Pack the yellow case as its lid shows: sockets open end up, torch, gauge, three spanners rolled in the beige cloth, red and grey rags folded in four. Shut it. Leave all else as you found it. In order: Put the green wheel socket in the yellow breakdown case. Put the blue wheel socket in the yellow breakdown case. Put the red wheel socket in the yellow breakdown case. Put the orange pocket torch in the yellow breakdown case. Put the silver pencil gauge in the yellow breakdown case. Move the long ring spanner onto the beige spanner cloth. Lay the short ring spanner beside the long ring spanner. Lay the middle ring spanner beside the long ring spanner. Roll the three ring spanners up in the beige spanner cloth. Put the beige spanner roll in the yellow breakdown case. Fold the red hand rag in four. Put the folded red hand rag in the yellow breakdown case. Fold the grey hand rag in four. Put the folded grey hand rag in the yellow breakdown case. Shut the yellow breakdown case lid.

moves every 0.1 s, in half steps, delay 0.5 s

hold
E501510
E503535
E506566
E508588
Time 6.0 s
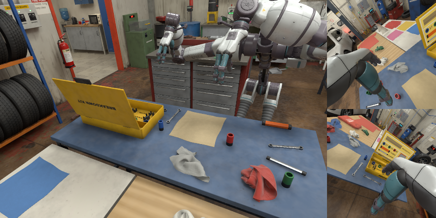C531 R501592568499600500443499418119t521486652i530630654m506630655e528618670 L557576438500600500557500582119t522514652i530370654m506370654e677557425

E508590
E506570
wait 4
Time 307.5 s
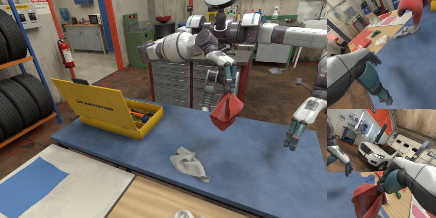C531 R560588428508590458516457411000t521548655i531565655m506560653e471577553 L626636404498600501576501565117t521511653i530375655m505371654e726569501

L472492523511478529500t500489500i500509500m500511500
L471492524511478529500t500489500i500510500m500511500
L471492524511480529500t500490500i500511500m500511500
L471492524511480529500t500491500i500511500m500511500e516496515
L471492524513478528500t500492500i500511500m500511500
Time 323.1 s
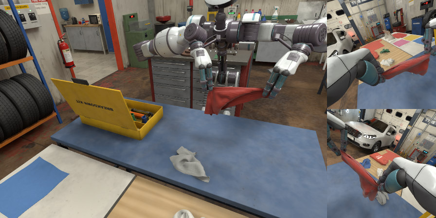C531 R542590443514597480483482403000t520549655i530566656m506561654e464576561 L595590416469595501555517582000t520452654i530437655m506440654e723558499

hold
hold
hold
hold
hold
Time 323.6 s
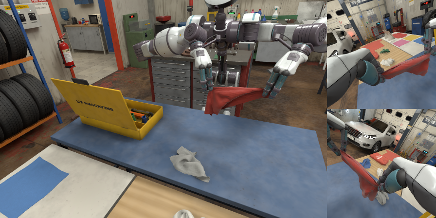C531 R542590443514597480483482403000t520549655i530566656m506561654e464576561 L595590416469595501555517582000t520452654i530437655m506440654e723558499

hold
hold
hold
hold
hold
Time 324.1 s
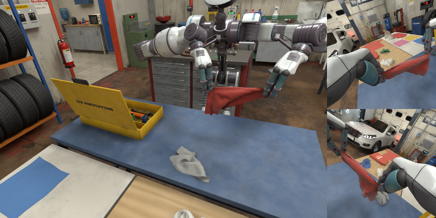C531 R542590443514597480483482403000t520549655i530566656m506561654e464576561 L595590416469595501555517582000t520452654i530437655m506440654e723558499

Rm500501500
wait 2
Rm500501500
hold
Rm500501500
Rm500501500
Rm500501500
Rm500501500
Rm500501500
Rm500501500
Rm500501500
R498500501502500499500m500501500 L501498502
R500504500500502497500t502509498m500501500 L498494504500500503500
R501508502501502494500m500501500e495506506 L490486507
R502516503500502490500m500501500e493516510 L482476513500500503500
R504522505500504483500m500501500e492526513 L474466522499498506500
R506532505499504478500m500501500e492538516 L467460527499498506500
R509532506499506476500m500501500 L466458528499498506500e491482494
R511536504499506476500m500501500 L467458527499500506500e492482496
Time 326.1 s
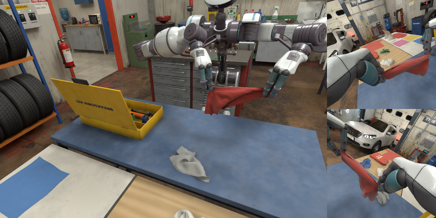C531 R542590443515597480482483403000t520549655i530566656m506564654e464577561 L595590417469595501555517582000t520452654i530437655m506440654e723558499

R509536506499506476500m500501500 L467458527499500506500e492484496
R509538506499506476500m500501500 L467460527500500507500
R509534506498506474500m500501500 L466458528500498507500
R508532504499506476500 L467460527499498506500
R507528502500504480500m500501500 L471462524499498506500
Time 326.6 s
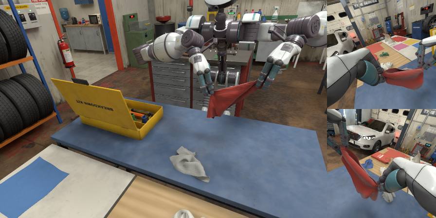C531 R544597444530593479476486404000t520549655i530567656m506566654e462586565 L587580422465594500553520583000t520452654i530437655m506440654e721555498

R504520502499502486500 L479472518
R504514502500502493500m500501500 L487482512500500503500
Rm500501500
L498496501
R500502500500500500500m500501500
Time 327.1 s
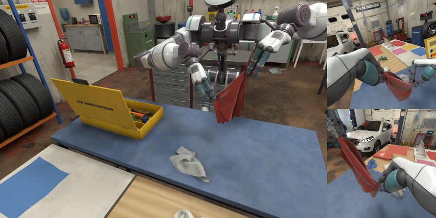C531 R547605445548584476468492405000t520549655i530567656m506567654e461598570 L579570429460592499551523583000t520452654i530437655m506440654e718552496

hold
Rm500501500
hold
Rt502507498i499495498m500498500
Rt502501498i499501498
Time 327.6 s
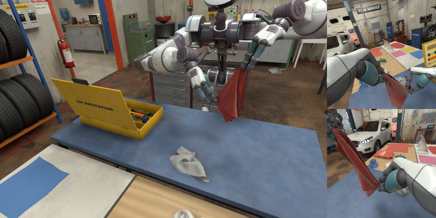C531 R548608445552582476467493406000t520549655i530566656m506568654e461600571 L576566431458591498550524583000t520452654i530437655m506440654e718551496

Rt503496497i500505497m500502500
Rt503492497i500513499m500506501
Rt502487497i500514497m500510501
Rt500487500i500511500m500511501
Rt499489502i500507501m500511500
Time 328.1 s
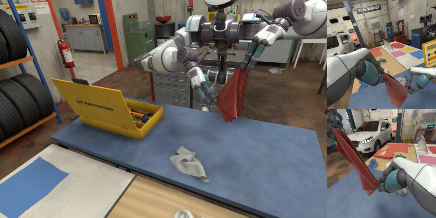C531 R548608445552582476467493406000t519549655i530567656m506568654e461600571 L576566431458591499550524583000t520452654i530437655m506440654e718551496

Rt499490502i500507502m500511500
hold
hold
hold
hold
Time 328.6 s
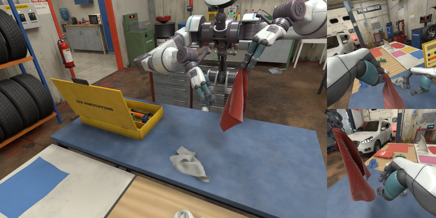C531 R548608445552582476467493406024t522536652i530582653m506579655e461600571 L576566431458591499550524583000t520452654i530437655m506440655e718551496

hold
hold
hold
hold
hold
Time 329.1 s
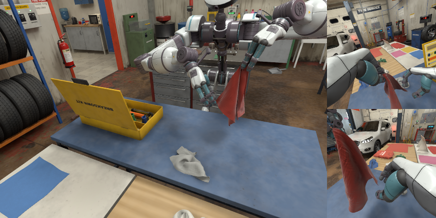C531 R548608445552582476467493406040t521528653i530588655m506588655e461600571 L576566431458591499550524583000t520452654i530437655m506440654e718551496

hold
hold
R495504504499500496500
R488510507497500490500
R476522515496502481500
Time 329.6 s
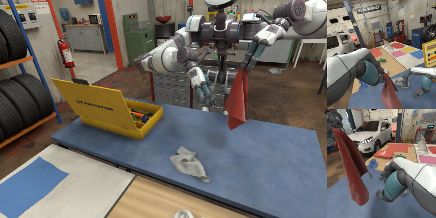C531 R548608445552582476467493406040t521528653i530588655m506588655e461600571 L576566431458591499550524583000t520452654i530437655m506440655e718551496

R467528519494502475500
R459536525493502470500e476548572
R457538527492500466500e477546577
R457538527492500466500
R459540525492502466500
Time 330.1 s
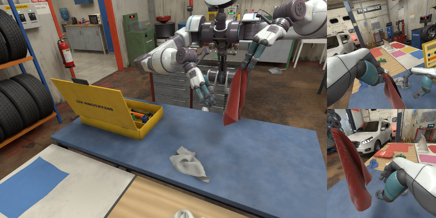C531 R547609446556579475467493406040t521528653i530588655m506588655e459604576 L577566431458591499550524583000t520452654i530437655m506440654e718551496

R461536524493502468500
R467536522495502469500
R474524515495500476500
R483518510496500485500
R491506504
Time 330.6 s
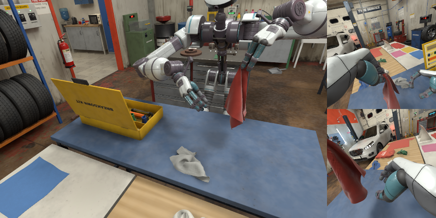C531 R539617451573562470465496406040t521528653i530588655m506588655e455614591 L576566431458591499550524583000t520452654i530437655m506440654e718551496

hold
hold
hold
hold
hold
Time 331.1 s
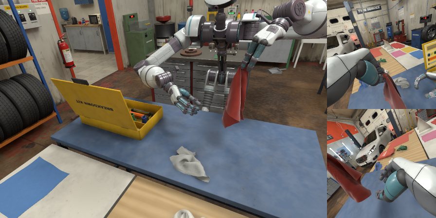C531 R531623456584543467463500407040t521528653i530588655m506588655e453622604 L576566431458591499550524583000t520452654i530437655m506440654e718551496

hold
R503500500
hold
hold
hold
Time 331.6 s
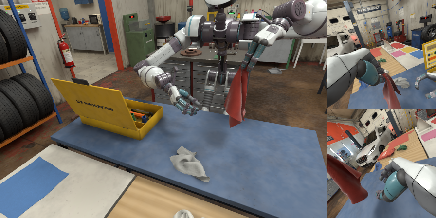C531 R531623456584542467463500407040t521528653i530588655m506588655e453622604 L576566431458591499550524583000t520452654i530437655m506440654e718551496

hold
hold
hold
hold
hold
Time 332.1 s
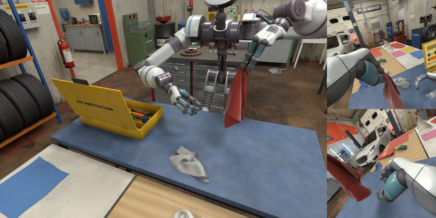C531 R531623456584542467464500407040t521528653i530588655m506588655e453622604 L576566431458591499550524583000t520452654i530437655m506440654e718551496

hold
hold
hold
hold
hold
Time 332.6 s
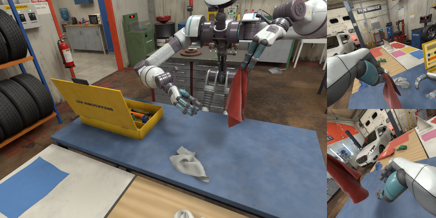C531 R531623456584542467464500407040t521528653i530588655m506588655e453622604 L576566431458591499550524583000t520452654i530437655m506440654e718551496

hold
hold
hold
hold
hold
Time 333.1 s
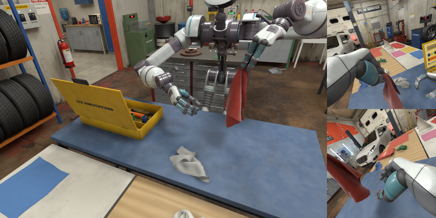C531 R531623456584542467464500407040t521528653i530588655m506588655e453622604 L576566431458591499550524583000t520452654i530437655m506440654e718551496

hold
hold
hold
hold
hold
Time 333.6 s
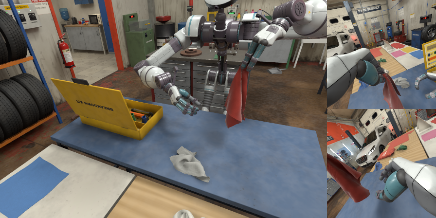C531 R531623456584542467464500407040t521528653i530588655m506588655e453622604 L576566431458591499550524583000t520452654i530437655m506440654e718551496

hold
hold
hold
hold
hold
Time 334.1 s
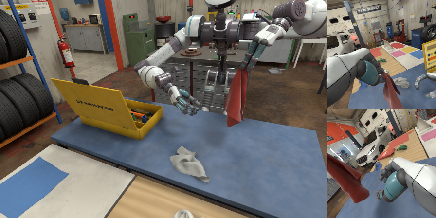C531 R531623456584542467464500407040t521528653i530588655m506588655e453622604 L576566431458591499550524583000t520452654i530437655m506440654e718551496

hold
hold
hold
hold
hold
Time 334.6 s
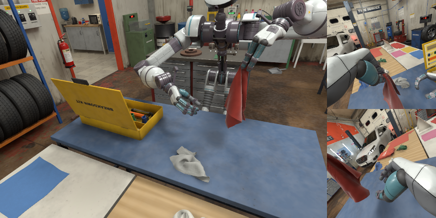C531 R531623456584542467464500407040t521528653i530588655m506588655e453622604 L576566431458591499550524583000t520452654i530437655m506440654e718551496

hold
hold
hold
hold
hold
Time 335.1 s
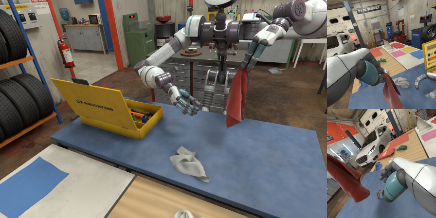C531 R531623456584542467464500407040t521528653i530588655m506588655e453622604 L576566431458591499550524583000t520452654i530437655m506440654e718551496

R502498499499502498500t500502500i500499500m500499500 L500500500500498500500
R503496498i500498500m500498500 L500500500500494500500
R505494494499504498500 L500500500500490500500
R508492491498506497500 L500500503500486500500
R512492489496510495500 L500500503500482500500
R513490488496510495500 L500500503500480500500e497490500
